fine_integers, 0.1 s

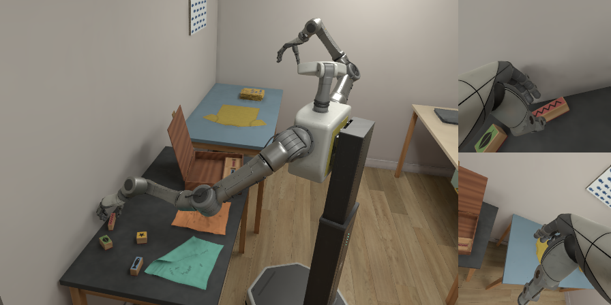R 434 -516 625, 0 0 -100, 100 0 0, 104, tips 9 -10 133, 25 112 135, 7 113 135, -11 113 131. L 767 565 63, 16 -7 -98, -78 -62 -9, 35, tips 14 -25 134, 25 -76 135, 6 -77 135, -11 -77 131. Base. Camera -367 1445 1118, 45 -76 -46, -85 -53 4
43440,-51584,62544,-22203,-22195,2,10370,876,-998,13307,2490,11225,13492,653,11268,13534,-1139,11308,13134,76725,56459,6296,-28025,13712,-2796,3545,1436,-2497,13413,2472,-7633,13549,635,-7691,13511,-1116,-7674,13130,0,0,0

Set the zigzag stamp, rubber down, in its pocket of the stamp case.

43471,-51596,62524,-22208,-22202,2,10370,877,-993,13308,2491,11221,13493,655,11266,13535,-1140,11305,13136,76843,56520,4002,-28069,13706,-3041,3070,1436,-2597,13413,2472,-7533,13549,635,-7791,13511,-1118,-7529,13132,-8,-5,-4
